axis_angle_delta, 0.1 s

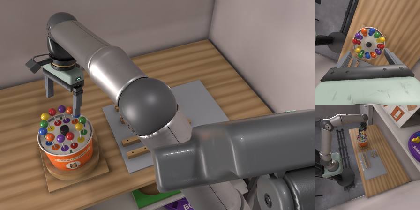R 541 277 283, -12 22 -97, 87 50 0, 100. Camera -118 286 944, 61 -28 -74, -39 -92 3

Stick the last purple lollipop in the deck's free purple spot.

done
